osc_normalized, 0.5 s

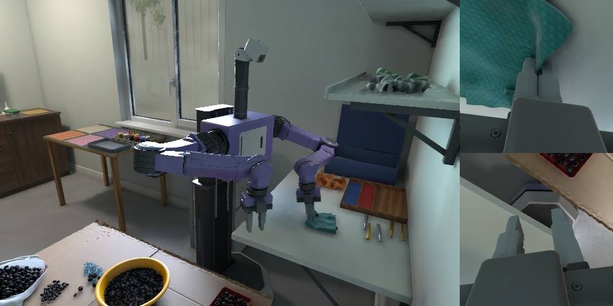R 380 -306 111, 0 0 -100, -54 -84 0, 33. L 428 27 18, 25 -2 -97, -89 -41 -22, 5. Base. Camera 842 -967 651, -62 71 -33, 75 67 2

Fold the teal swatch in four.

[0.000, 0.000, 0.000, 0.000, 0.000, 0.000, 0.30, 0.123, 0.088, 0.360, -0.024, 0.040, 0.222, 0.86, 0.000, 0.000, 0.000]
